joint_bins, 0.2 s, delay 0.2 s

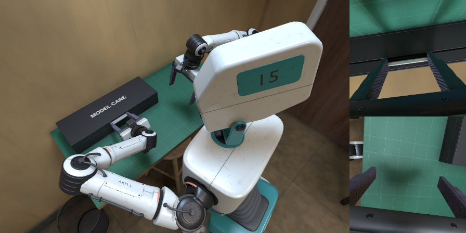R joints 118 53 -84 121 -69 96 -9, 378 -184 952, 19 9 -98, 97 -18 18, 128. L joints 111 25 -126 126 -161 73 118, 557 60 854, 90 -16 -40, 18 98 0, 80. Torso joints 198. Base. Camera -23 369 1646, 38 -48 -79, -79 -61 -2

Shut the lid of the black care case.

128 128 128 128 128 128 128 255 127 128 128 128 126 129 129 239 128 128 128 128
